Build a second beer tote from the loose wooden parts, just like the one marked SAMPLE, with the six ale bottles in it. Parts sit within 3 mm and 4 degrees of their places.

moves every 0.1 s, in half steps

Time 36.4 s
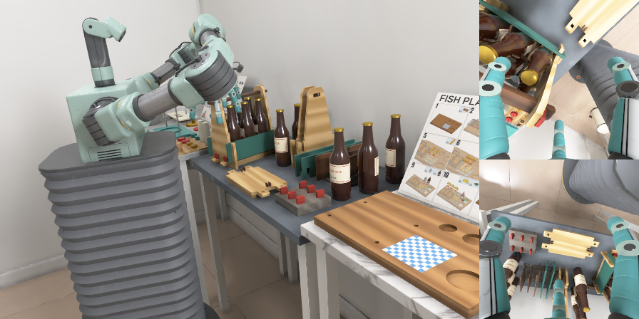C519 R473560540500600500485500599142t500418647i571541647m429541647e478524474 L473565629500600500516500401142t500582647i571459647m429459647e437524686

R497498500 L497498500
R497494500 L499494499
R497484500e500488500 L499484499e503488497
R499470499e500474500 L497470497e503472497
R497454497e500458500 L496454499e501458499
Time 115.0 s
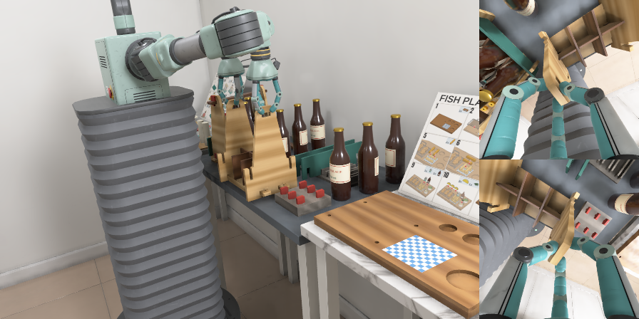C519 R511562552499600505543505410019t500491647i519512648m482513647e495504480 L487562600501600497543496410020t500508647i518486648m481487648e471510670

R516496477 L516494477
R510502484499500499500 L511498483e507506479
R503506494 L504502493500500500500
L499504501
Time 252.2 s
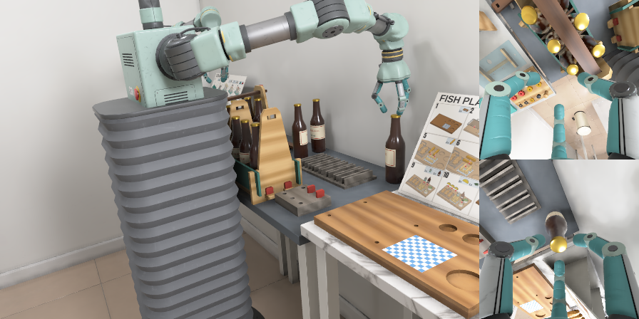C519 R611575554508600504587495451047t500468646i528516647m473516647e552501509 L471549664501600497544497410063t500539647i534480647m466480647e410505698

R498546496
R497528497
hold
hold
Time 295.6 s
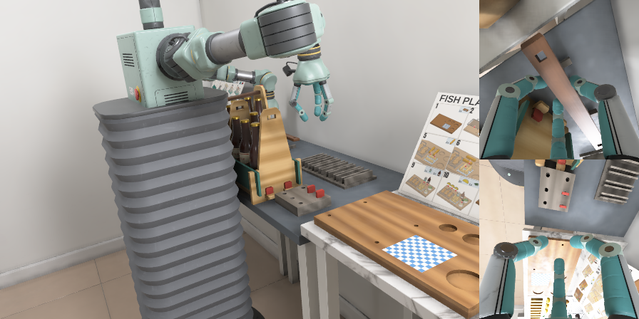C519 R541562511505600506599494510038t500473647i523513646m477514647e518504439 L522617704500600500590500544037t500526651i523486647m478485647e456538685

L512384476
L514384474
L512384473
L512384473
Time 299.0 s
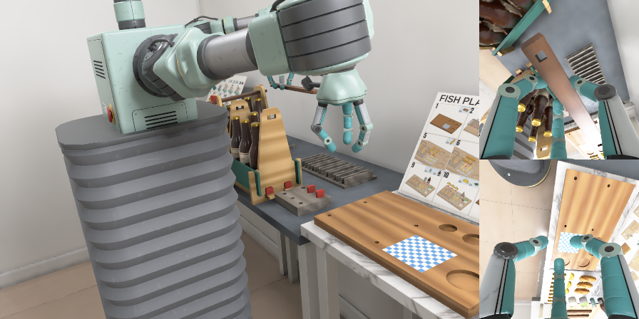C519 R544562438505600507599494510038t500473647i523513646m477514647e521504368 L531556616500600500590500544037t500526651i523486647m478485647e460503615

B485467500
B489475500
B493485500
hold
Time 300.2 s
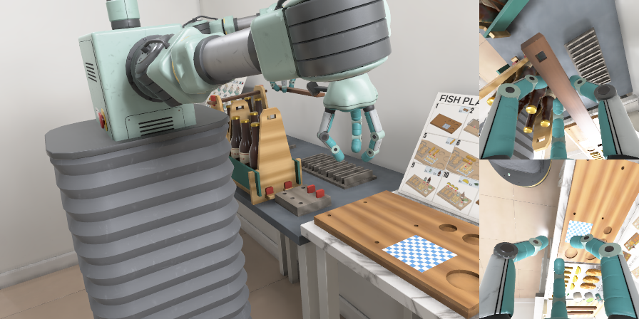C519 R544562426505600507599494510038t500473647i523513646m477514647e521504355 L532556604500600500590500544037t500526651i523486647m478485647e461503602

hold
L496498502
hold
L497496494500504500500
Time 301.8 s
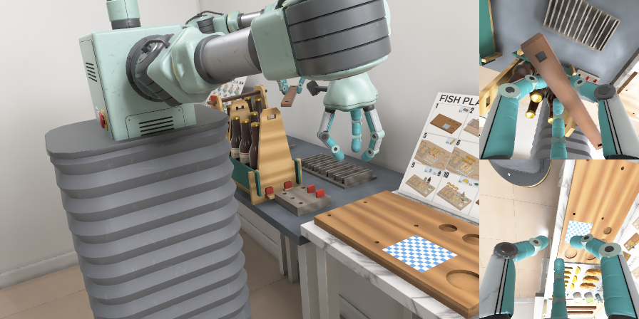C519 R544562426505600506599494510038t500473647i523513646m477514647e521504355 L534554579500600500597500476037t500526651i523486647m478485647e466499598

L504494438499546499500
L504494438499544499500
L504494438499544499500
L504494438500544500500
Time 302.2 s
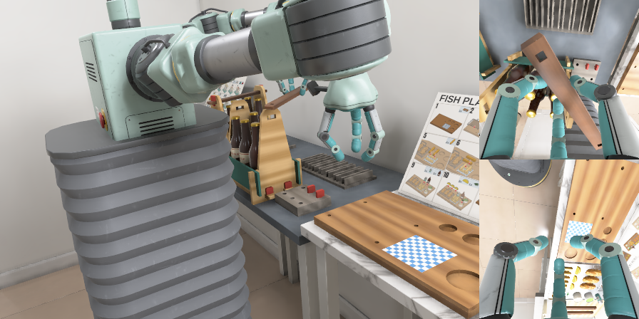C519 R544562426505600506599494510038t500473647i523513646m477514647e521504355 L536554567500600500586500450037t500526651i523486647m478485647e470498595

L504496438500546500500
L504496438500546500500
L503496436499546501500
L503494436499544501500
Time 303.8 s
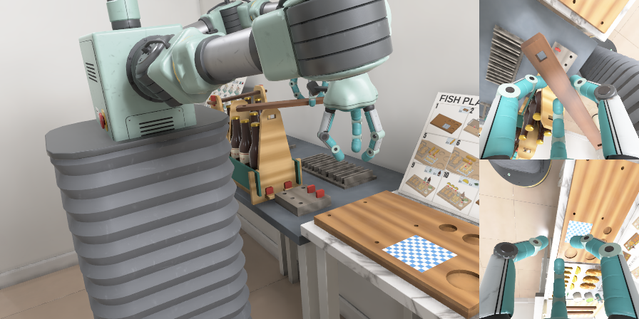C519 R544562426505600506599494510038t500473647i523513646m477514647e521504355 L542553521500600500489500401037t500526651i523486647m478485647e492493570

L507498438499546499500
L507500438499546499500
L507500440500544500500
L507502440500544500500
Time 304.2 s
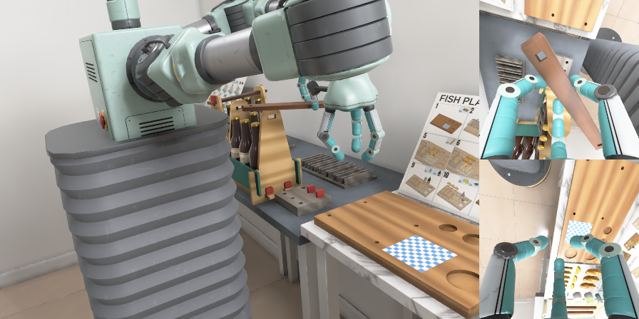C519 R544562426505600506599494510038t500473647i523513646m477514647e521504355 L544553509500600500461500408037t500526651i523486647m478486647e496492562

L507504440500544500500
L506508442500546500500
L503512445500546500500
L502518449500546500500
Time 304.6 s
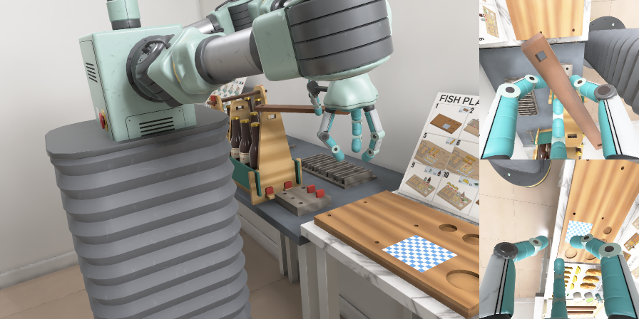C519 R545562426505600506599494510038t500473647i523513646m477514647e521504355 L546555498500600500436500423037t500526651i523486647m478486647e500492552

L495528456499544499500
L489536468499544499500
L481544485500544500500
L476544502500542500500
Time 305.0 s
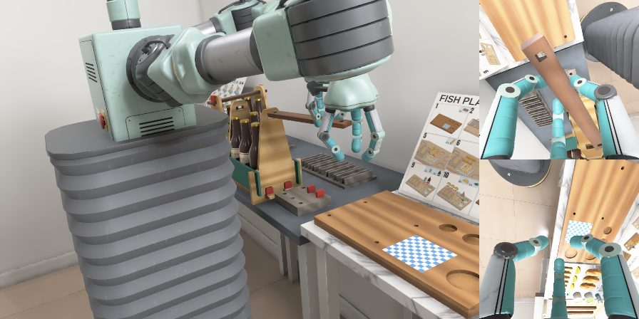C519 R544562426505600506599494510038t500473647i523513646m477514647e521504355 L545562491500600500417500444037t500526651i523486647m478486647e502495548

L469534526500530500500e496524530
L468518539500518500500e490518543
L478504532
L488500516
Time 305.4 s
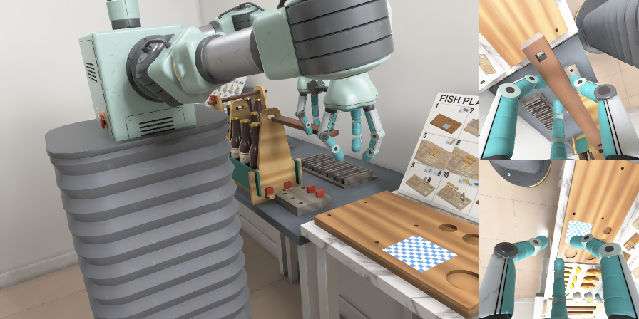C519 R544562426505600506599494510038t500473647i523513646m477514647e521504355 L540566497500600500410500457037t500526651i523486647m478486647e501499555

hold
hold
hold
L496498504497498509500
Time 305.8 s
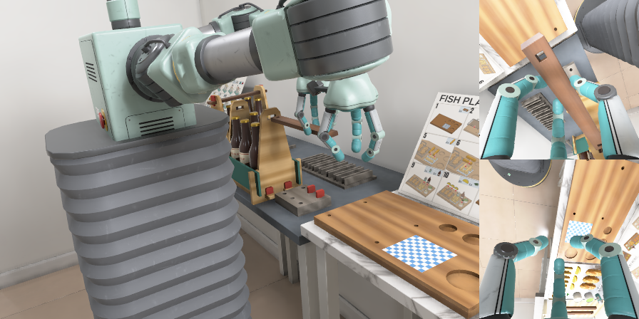C519 R545562426505600506599494510038t500473647i523513646m477514647e521504355 L540567497500600500410500457037t500526651i523486647m478486647e501499555

L496498510495498514500
L493498516496498513500
L490498519
L486496520
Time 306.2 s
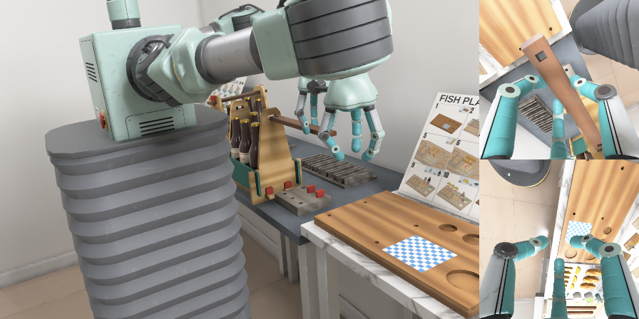C519 R545562426505600506599494510038t500473647i523513646m477514647e521504355 L539567499493600498411493456037t500526651i523486647m478486647e500500556

L486496520
hold
hold
hold
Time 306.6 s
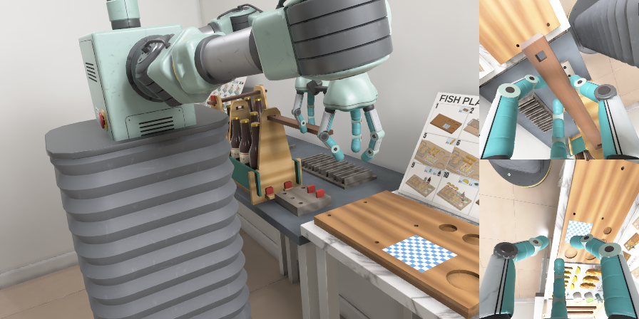C519 R544562426505600506599494510038t500473647i523513646m477514647e521504355 L538567501493600498411493456037t500526651i523486647m478486647e499499558

hold
L486496523499500501500
L474496544
L467496563
L463498567
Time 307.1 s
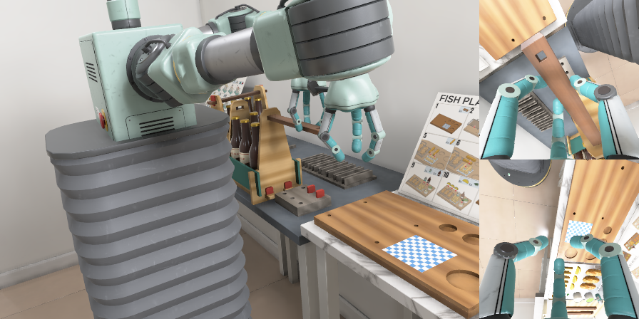C519 R545562426505600506599494510038t500473647i523513646m477514647e521504355 L535567507492600497411492456037t500526651i523486647m478486647e496499565

L463498567
L465498566
L465498566
L465498566
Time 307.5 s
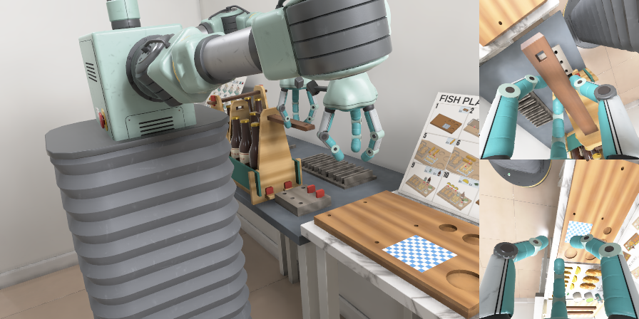C519 R544562426505600506599494510038t500473647i523513646m477514647e521504355 L529567520493600497411492456037t500526651i523486647m478486647e489498576

L465496566
L467496563
L473496551
L478498537
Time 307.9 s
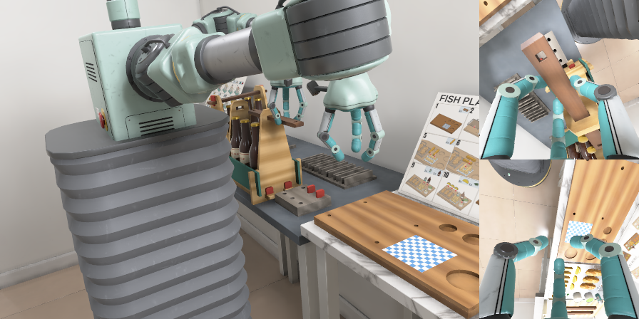C519 R544562426505600506599494510038t500473647i523513646m477514647e521504355 L524567531493600497411492456037t500526651i523486647m478486647e482497585

L486498520
L493498507501500501500
hold
hold
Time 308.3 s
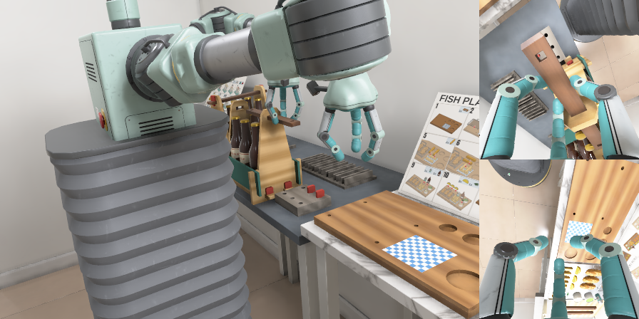C519 R544562426505600506599494510038t500473647i523513646m477514647e521504355 L523567533492600497411492456037t500526651i523486647m478486647e480497586

hold
Lt500487496i500501500m499501500
Lt500496499i500501500
Lt500501500i501500500m499500500
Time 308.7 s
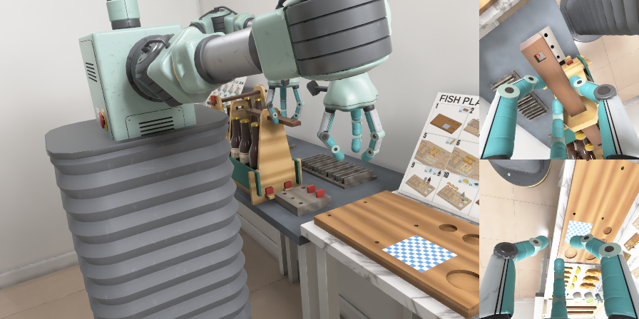C519 R544562426505600506599494510038t500473647i523513646m477514647e521504355 L523567533492600497411492456039t500526651i524484648m477484647e480497586

Lt500503500i502501500m499501500
Lt500504500i503500500m497500500
Lt500504499i504499500m496499500
Lt500512496i510495499m489495499
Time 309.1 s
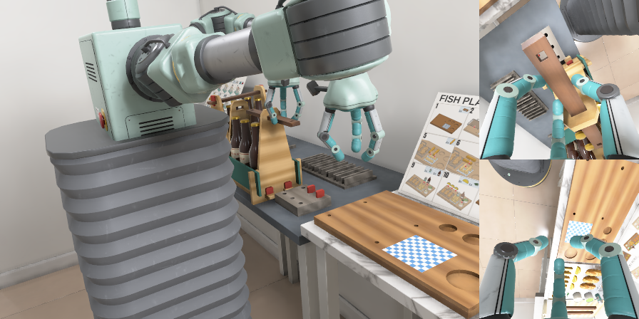C519 R544562426505600506599494510038t500473647i523513646m477514647e521504355 L523567533492600498411492456045t500530651i526484648m475484647e480497586

L496498502i510495499m488495499
Lt500506497i506497499m493497499
Lt500500499i500501500m499500500
Lt500498500m502502500
Lt500498500i498501500
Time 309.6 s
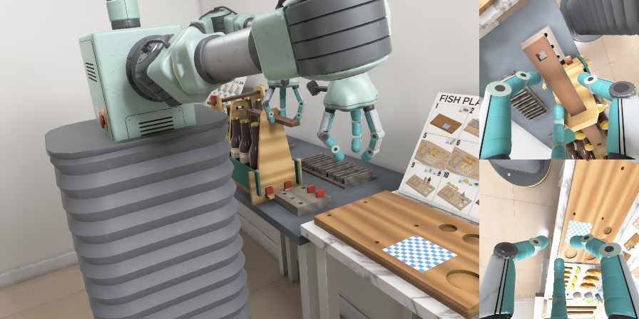C519 R544562426505600506599494510038t500473647i523513646m477514647e521504355 L523567533492600498411492456060t500538647i533481647m467481647e480497586

L497496500
L499488501
L500476503500498500500
L500458506500490500500
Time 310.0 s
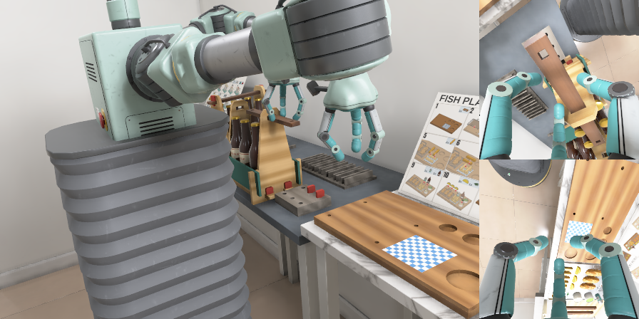C519 R544562426505600506599494510038t500473647i523513646m477514647e521504355 L523565533492600498411492455059t500538647i532481647m468481647e480496586

L497446509501480499500
L495448511501468499500
L490458513504460498500
L489468517504456498500e487494510
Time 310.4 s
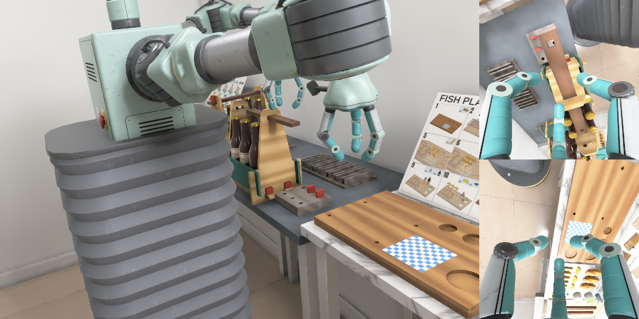C519 R544562426505600506599494510038t500473647i523513646m477514647e521504355 L523556535493600498422493438059t500538647i532481647m468481647e477491587

L486476520504456498500
L485482524503456500500
L484486526504456498500
L482488527503456497500
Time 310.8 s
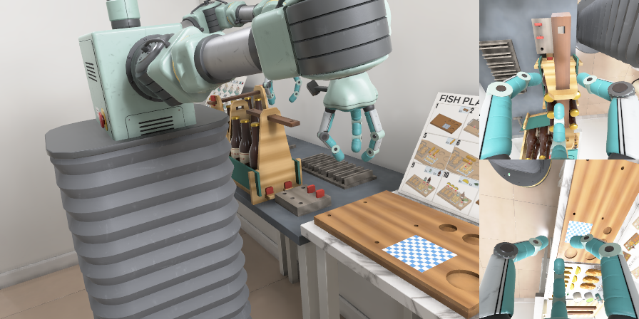C519 R544562426505600506599494510038t500473647i523513646m477514647e521504355 L521553539494600498440495420059t500538647i532481647m468481647e474491590

L479492527503456497500
L479494527501456499500
L479498527503456500500
L479500527504456498500
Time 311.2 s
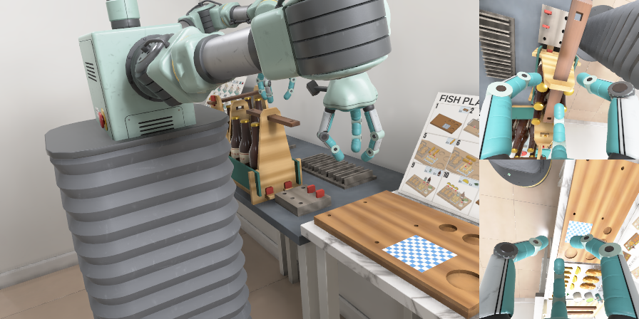C519 R544562426505600506599494510038t500473647i523513646m477514647e521504355 L517552545496600498468497405059t500538647i532481647m468481647e469491594

L481500526504456498500
L481502526503456497500
L479502527501456499500
L479504527501456499500
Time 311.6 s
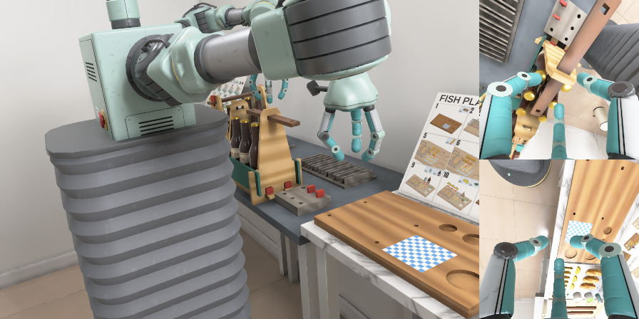C519 R544562426505600506599494510038t500473647i523513646m477514647e521504355 L514553549497600499495499400059t500538647i532481647m468481647e465493598

L479504527501456499500
L479506524503456497500
L479506524503456497500
L481506523503456497500
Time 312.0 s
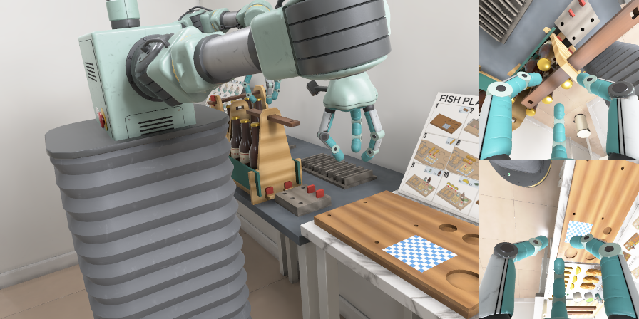C519 R544562426505600506599494510038t500473647i523513646m477514647e521504355 L511555554499600500523500403059t500538647i532481647m468481647e460495601

L482506522500458497500
L486504517500466497500
L489502512501476499500
L493500507500486500500
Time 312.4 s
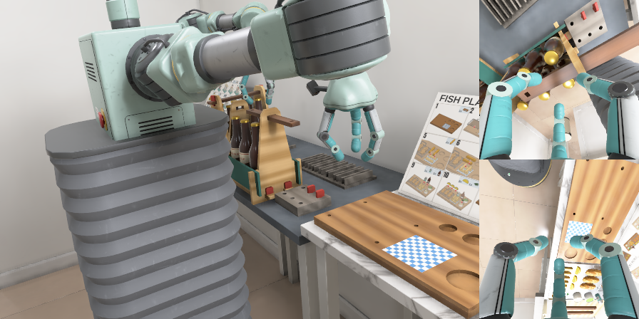C519 R544562426505600506599494510038t500473647i523513646m477514647e521504355 L509556557500600500542500409059t500538647i532481647m468481647e457497603

hold
hold
hold
Lt500485501i497502500m503502500
Lt500482499
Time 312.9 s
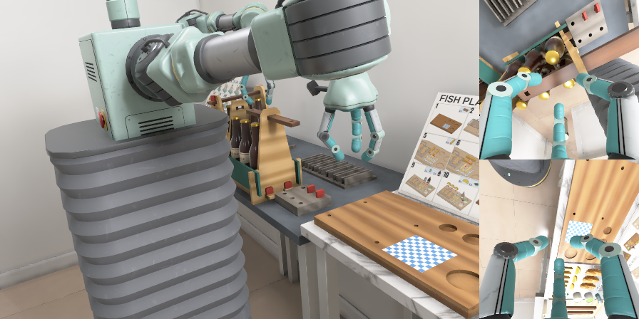C519 R544562426505600506599494510038t500473647i523513646m477514647e521504355 L509556557500600500544500410056t500535647i532482647m468482647e456497604

Lt500476494
Lt500475490
Lt500477490
Lt500480491
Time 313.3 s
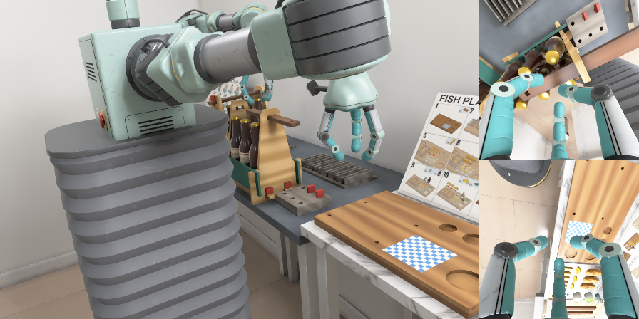C519 R544562426505600506599494510038t500473647i523513646m477514647e521504355 L509556557500600500544500410032t500504639i529483647m471483647e456497603

Lt500482490
Lt500487492
hold
Lt500497497
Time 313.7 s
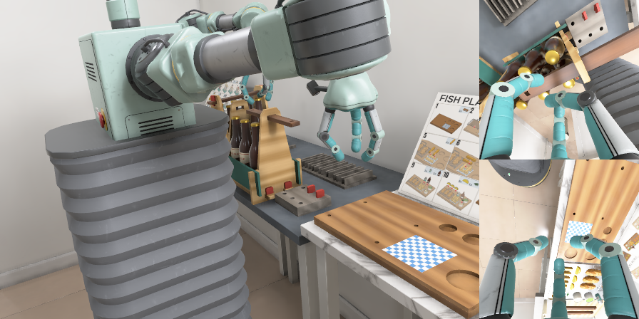C519 R544562426505600506599494510038t500473647i523513646m477514647e521504355 L509556557500600500544500410039t500485629i529483647m471483647e456497603

Lt500498496
Lt500500497
Lt500500497
L496502502t500503501
L496518502t500502501
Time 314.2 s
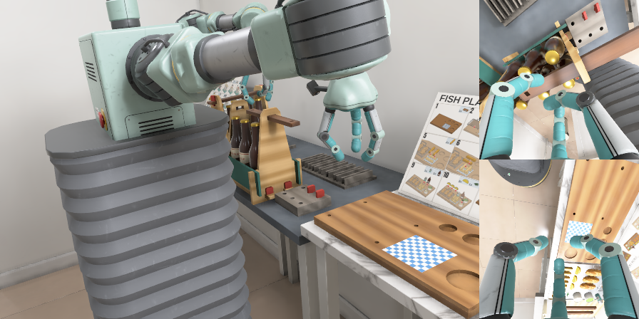C519 R544562426505600506599494510038t500473647i523513646m477514647e521504355 L509556557500600500544500410039t500485626i529483647m471483647e456497604

L496536502500502500500t500501500
L496544502
L496542502
L497534500t500499499
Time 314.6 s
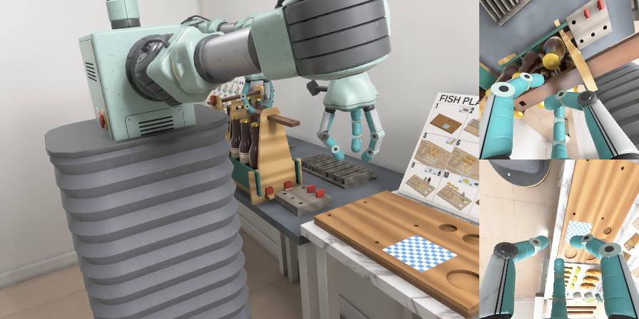C519 R544562426505600506599494510038t500473647i523513646m477514647e521504355 L509563557500600500543500410039t500486625i529483647m471483647e457501604

L497528500t500499498
L497516500
Lt500499498
Lt500499498
Lt500499498
hold
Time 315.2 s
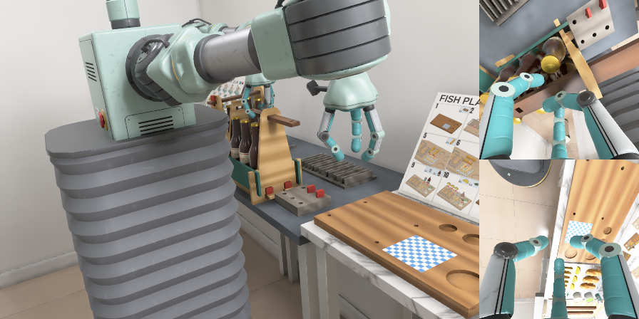C519 R544562426505600506599494510038t500473647i523513646m477514647e521504355 L509567557500600500543500410040t500484621i529483647m471483647e457504604

Lt500501500i498501501m503501501
Lt500501500
Li498501501
Lt500500499i498501501m502502501
Li498501501m502502501
Lt500500499i497502501m502502501
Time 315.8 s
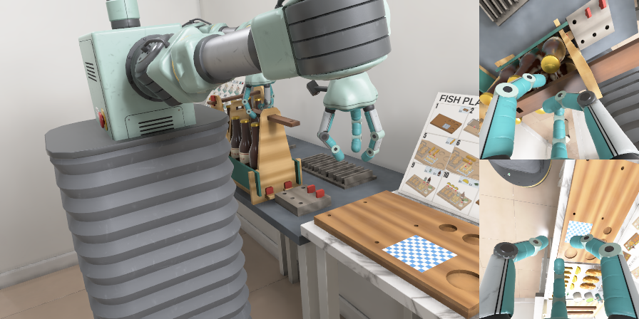C519 R544562426505600506599494510038t500473647i523513646m477514647e521504355 L509567557500600500543500410036t500484621i527484648m474485648e457504604

Lt500499499i496502500m504502500
Lt500499498i496503499m504502499
Li495503499m505502499
Li496503499m504502499
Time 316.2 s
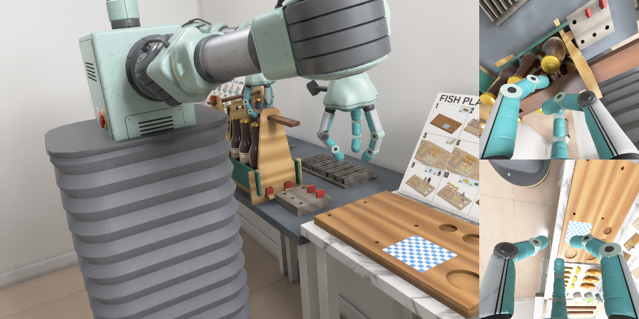C519 R544562426505600506599494510038t500473647i523513646m477514647e521504355 L509567557500600500543500410029t500483618i522488648m478488648e457504604

Li496502499m504502499
Li495502499m504502500
hold
Lt500500501m503501500
L496498502i496501499
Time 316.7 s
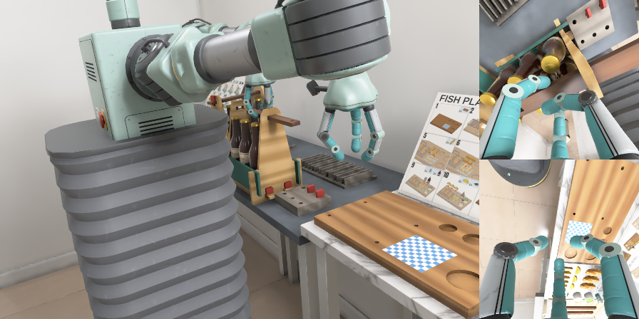C519 R544562426505600506599494510038t500473647i523513646m477514647e521504355 L509567557500600500543500410028t500483618i521489648m478489649e457504604

L492496509t500500502m504500499
L488496519500498500500t500500502
L481496532
L477496542
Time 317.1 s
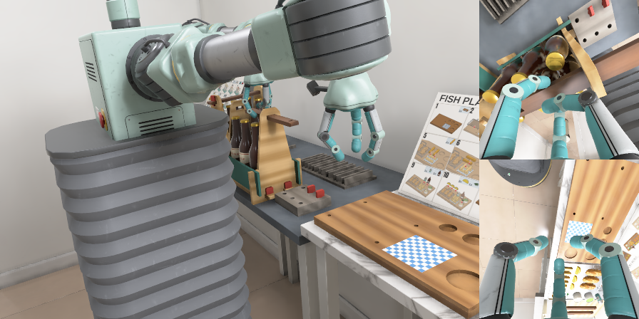C519 R545562426505600506599494510038t500473647i523513646m477514647e521504355 L508567559500600500543500410028t500483621i521489648m478489649e454504606

L474496547
L473498549
L476498546
L478498540
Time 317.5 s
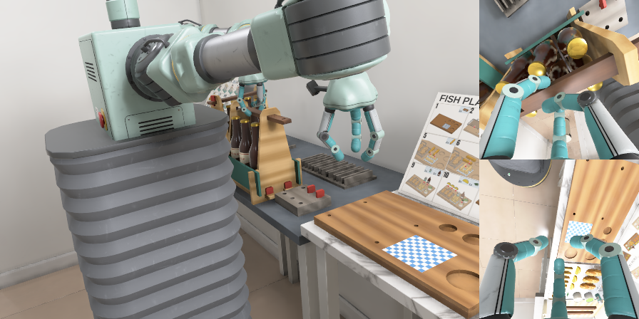C519 R544562426505600506599494510038t500473647i523513646m477514647e521504355 L504567568500600500544500410028t500483621i521489648m478489649e446504609

L485498527
hold
hold
hold
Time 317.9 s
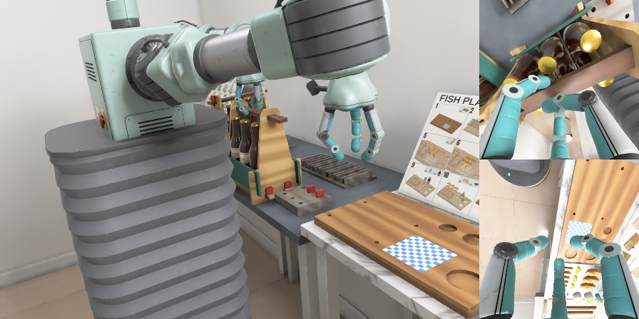C519 R544562426505600506599494510038t500473647i523513646m477514647e521504355 L502567572500600500544500410028t500483621i521489648m478488649e443504610

hold
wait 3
L497496497
hold
hold
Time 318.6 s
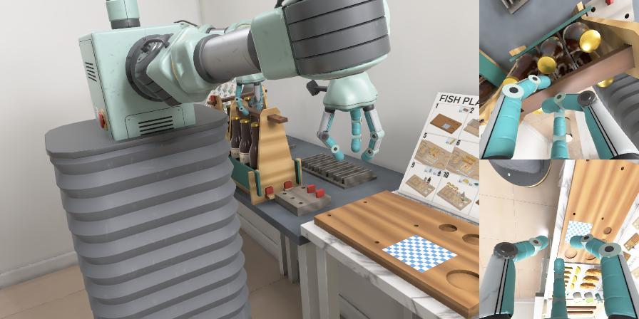C519 R544562426505600506599494510038t500473647i523513646m477514647e521504355 L502567572500600500544500410028t500483621i521489648m478488649e443504610

hold
hold
L497498503
L496498507499500501500
L493498513497500503500
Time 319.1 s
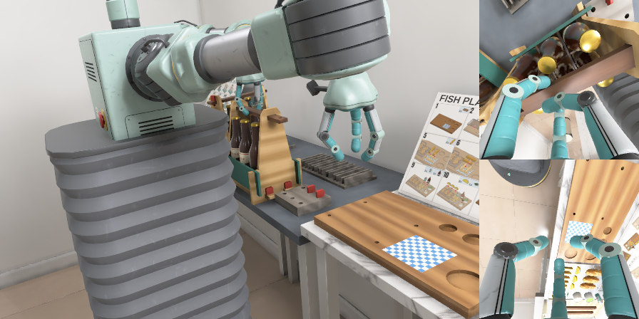C519 R544562426505600506599494510038t500473647i523513646m477514647e521504355 L502567572499600500544500410028t500483621i521489648m478488649e443504610

L490496516
L488496519
L485498522
L484498526
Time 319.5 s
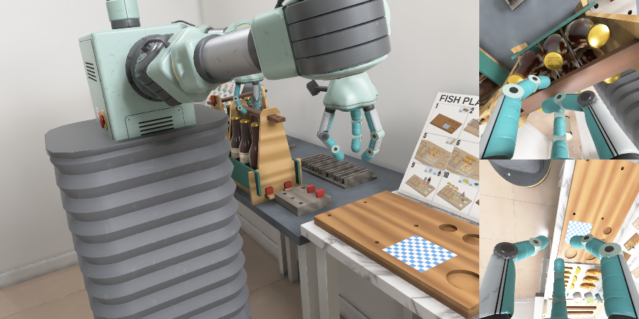C519 R544562426505600506599494510038t500473647i523513646m477514647e521504355 L500566575498600499544500410028t500483621i521489648m478488649e440504611

L482498530
L482498533
L484498531
L488496521
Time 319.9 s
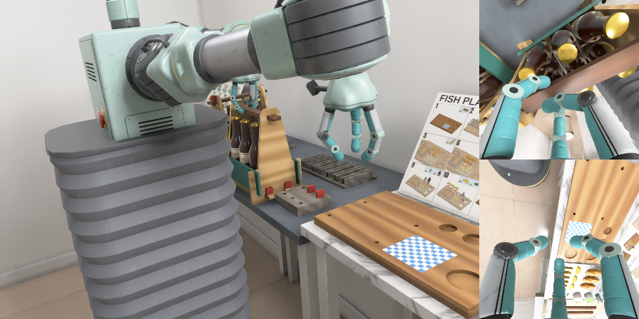C519 R544562426505600506599494510038t500473647i523513646m477514647e521504355 L498567581498600499544499410028t500483621i521489648m479488649e435504612

hold
L496496502
hold
L497494500
hold
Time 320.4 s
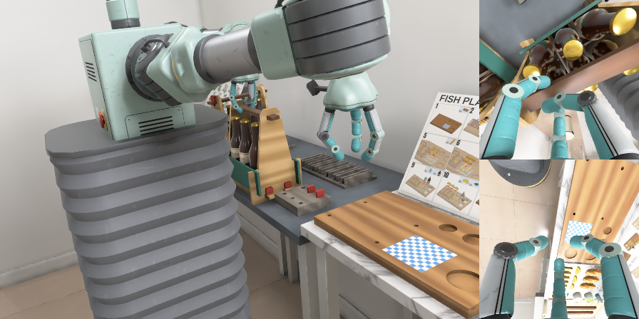C519 R544562426505600506599494510038t500473647i523513646m477514647e521504355 L497566582498600499544500410028t500483621i521489648m479488649e434504612

hold
L496498499
L496500499
hold
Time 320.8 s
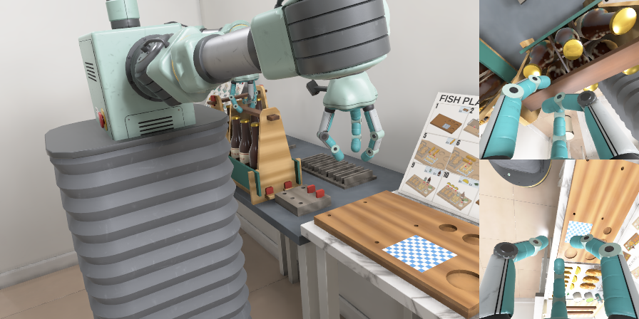C519 R544562426505600506599494510038t500473647i523513646m477514647e521504355 L497566582498600499544500410028t500483621i521489648m479488649e434504612

L499500499
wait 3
L497498500
hold
L497496500
hold
L497494500
